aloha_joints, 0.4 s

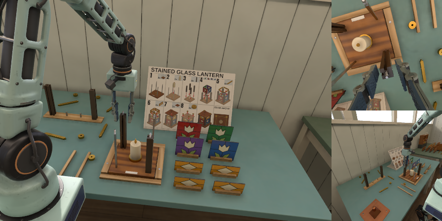R joints 22 14 2 117 0 50 -20, 410 -140 172, 0 0 -100, 0 100 0, 40. Torso joints 357. Base. Camera -325 -319 657, 86 2 -51, 7 -99 8
[0.391, 0.237, 0.040, 2.042, -0.008, 0.865, -0.349, 0.29, 0.357, 0.000, 0.000, 0.000]

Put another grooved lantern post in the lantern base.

[0.391, 0.224, 0.040, 2.036, -0.007, 0.883, -0.350, 0.29, 0.358, 0.000, 0.000, 0.000]
